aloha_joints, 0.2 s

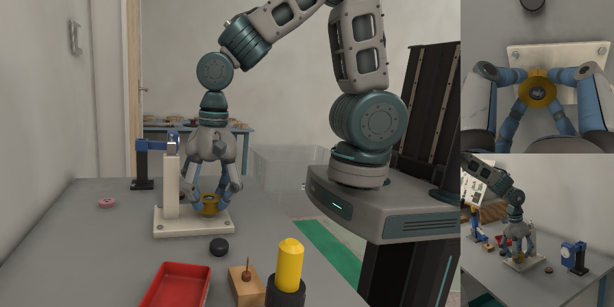R joints -49 62 9 127 0 43 34, 463 52 53, 1 0 -100, 67 -74 1, 47, tips 0 -33 156, 33 0 157, 0 33 157, -33 0 157. Torso joints 533. Base. Camera 564 603 297, -24 -94 -25, -97 23 6
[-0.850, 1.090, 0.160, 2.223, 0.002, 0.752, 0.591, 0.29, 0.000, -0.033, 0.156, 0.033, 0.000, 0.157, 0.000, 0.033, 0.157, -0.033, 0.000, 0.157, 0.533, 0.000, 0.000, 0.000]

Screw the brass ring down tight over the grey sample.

[-0.849, 1.089, 0.155, 2.221, 0.002, 0.761, 0.581, 0.30, 0.000, -0.035, 0.156, 0.035, 0.000, 0.157, 0.000, 0.035, 0.157, -0.035, 0.000, 0.157, 0.533, 0.000, 0.000, 0.000]
